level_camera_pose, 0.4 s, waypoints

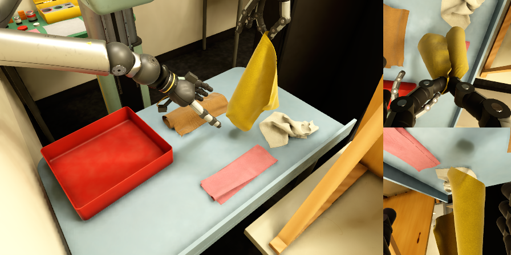R 45 517 607, 72 67 15, -21 0 98, 125, tips 0 -73 145, 23 71 147, 0 71 147, -23 70 147. L 198 312 669, 4 100 -6, 73 -7 -68, 0, tips 0 8 146, 23 -77 145, 0 -6 148, -23 -78 145. Base. Camera 714, -1 70 71, 100 2 0
R511629402572567515479500598125t500500500i500500500m500500500r500500500 L550578417504600494573493432000t500500500i500500500m500500500r500500500 B500500500

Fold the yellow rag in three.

R514629399572567518476500597097t500514500i500483500m500483500r500483500 L549578417504600494573493432000t500488494m500518491
